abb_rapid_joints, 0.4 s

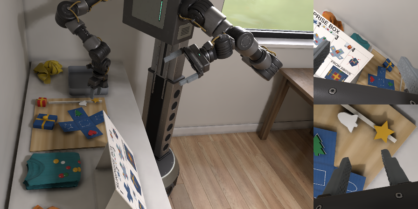R joints 76 2 -127 103 -65 -22 90, 363 -107 96, 3 -14 -99, -98 -20 0, 50. L joints -24 66 54 139 -60 -3 -62, 436 414 504, 81 -40 -42, -29 -91 31, 110. Torso joints 911. Base. Camera 1304 975 1040, -68 -48 -56, -65 75 14
T_ROB_R: MoveAbsJ [75.6,2.3,-126.7,103.0,-65.1,-22.0,90.4], vmax, fine, tool0;
T_ROB_R: g_MoveTo 50.0;
T_ROB_L: MoveAbsJ [-23.7,66.3,54.2,139.4,-60.3,-2.9,-62.4], vmax, fine, tool0;
T_ROB_L: g_MoveTo 110.0;
Set_torso [911.2];
Set_base [0.0,0.0,0.0];

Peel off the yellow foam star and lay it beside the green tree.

T_ROB_R: MoveAbsJ [73.8,6.1,-126.0,107.5,-64.6,-28.2,72.7], vmax, fine, tool0;
T_ROB_L: MoveAbsJ [-23.7,66.4,54.2,139.5,-60.3,-2.9,-62.3], vmax, fine, tool0;
Set_base [0.1,0.0,0.0];
